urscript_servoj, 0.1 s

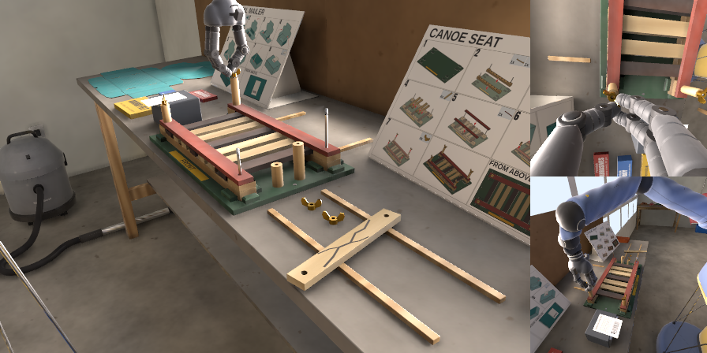R joints 115 -2 -113 79 -73 33 -10, 775 189 974, -8 -1 -100, -100 0 8, 0, tips 0 -8 175, 15 5 177, -15 2 176. Torso joints 593. Base. Camera 256 -958 1244, 42 80 -43, 86 -50 -8
servoj([2.0083, -0.0363, -1.9693, 1.3764, -1.2767, 0.5811, -0.1737])
rq_move(255)
set_thumb([0.000, -0.008, 0.175])
set_index([0.015, 0.005, 0.177])
set_middle([-0.015, 0.002, 0.176])
set_torso([0.593])
set_base([0.000, 0.000, 0.0000])

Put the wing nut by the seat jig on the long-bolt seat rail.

servoj([1.9523, -0.0117, -1.8923, 1.3487, -1.3370, 0.5220, 0.2473])
set_thumb([0.000, 0.006, 0.168])
set_index([0.015, -0.010, 0.170])
set_middle([-0.015, -0.008, 0.172])
set_base([0.000, 0.000, -0.0003])
